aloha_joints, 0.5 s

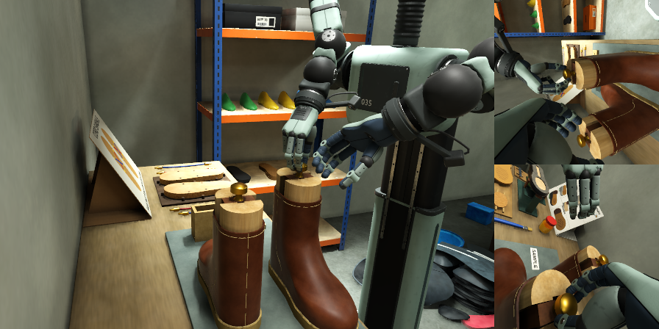R joints 146 -12 43 108 24 0 7, 469 73 1084, 0 1 -100, 93 37 0, 25, tips 12 19 105, 20 57 106, 5 57 105, -8 36 47. L joints 136 57 38 100 19 -36 -152, 545 231 1122, 65 -18 -74, 33 94 6, 51, tips 13 -8 104, 18 -71 105, 3 -71 106, -10 -72 102. Torso joints 813. Base. Camera 987 601 1325, -56 -77 -32, -82 58 3
[2.365, 1.001, 0.656, 1.745, 0.324, -0.637, -2.655, 0.63, 0.013, -0.008, 0.104, 0.018, -0.071, 0.105, 0.003, -0.071, 0.106, -0.010, -0.072, 0.102, 2.542, -0.209, 0.755, 1.889, 0.423, 0.001, 0.126, 0.31, 0.012, 0.019, 0.105, 0.020, 0.057, 0.106, 0.005, 0.057, 0.105, -0.008, 0.036, 0.047, 0.813, 0.000, 0.000, 0.000]

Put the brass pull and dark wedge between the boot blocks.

[2.366, 1.001, 0.656, 1.745, 0.325, -0.637, -2.655, 0.63, 0.013, -0.007, 0.104, 0.018, -0.071, 0.105, 0.003, -0.071, 0.106, -0.010, -0.071, 0.102, 2.544, -0.207, 0.755, 1.890, 0.422, 0.000, 0.125, 0.45, 0.012, 0.014, 0.105, 0.020, 0.064, 0.106, 0.005, 0.064, 0.105, -0.008, 0.034, 0.053, 0.813, 0.000, 0.000, 0.000]
